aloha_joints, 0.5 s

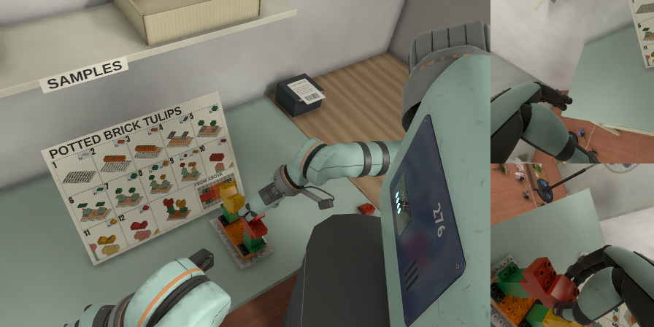R joints -29 25 -18 134 25 -67 -6, 252 -233 919, 23 -31 -92, 76 65 -3, 26, tips 10 18 104, 20 56 105, 5 57 105. L joints 71 57 -75 134 76 -105 128, 385 122 1112, 0 0 -100, -100 0 0, 81, tips 13 10 103, 18 -89 104, 3 -90 105. Torso joints 408. Base. Camera 226 253 1630, 7 -66 -75, -99 -16 4
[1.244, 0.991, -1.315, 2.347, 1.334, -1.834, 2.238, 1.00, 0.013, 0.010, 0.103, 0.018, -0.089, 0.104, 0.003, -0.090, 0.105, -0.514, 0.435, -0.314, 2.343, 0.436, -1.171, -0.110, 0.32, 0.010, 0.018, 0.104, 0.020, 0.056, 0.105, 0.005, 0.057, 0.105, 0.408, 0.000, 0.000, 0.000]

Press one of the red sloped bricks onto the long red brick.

[1.244, 0.991, -1.315, 2.347, 1.334, -1.834, 2.238, 1.00, 0.013, 0.010, 0.103, 0.018, -0.089, 0.104, 0.003, -0.090, 0.105, -0.478, 0.413, -0.312, 2.299, 0.418, -1.169, -0.103, 0.13, 0.014, 0.046, 0.095, 0.018, 0.042, 0.101, 0.005, 0.042, 0.100, 0.408, 0.000, 0.000, 0.000]
